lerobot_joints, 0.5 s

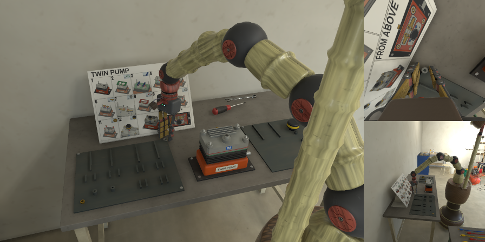R joints -25 40 26 61 8 54 72, 668 335 828, -7 9 -99, -78 -62 0, 29. Torso joints 175. Base. Camera -275 417 1582, 80 -12 -59, -15 -99 0
{"j1.pos": -25.2, "j2.pos": 40.5, "j3.pos": 26.1, "j4.pos": 60.9, "j5.pos": 7.6, "j6.pos": 54.0, "j7.pos": 72.0, "grip.pos": 22, "t1.pos": 175.1, "forward.pos": 0.0, "left.pos": 0.0, "turn_left.pos": 0.0}

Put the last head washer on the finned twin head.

{"j1.pos": -25.3, "j2.pos": 41.1, "j3.pos": 26.2, "j4.pos": 60.6, "j5.pos": 7.7, "j6.pos": 53.5, "j7.pos": 71.9, "grip.pos": 22, "t1.pos": 175.0, "forward.pos": 0.0, "left.pos": 0.0, "turn_left.pos": 0.0}
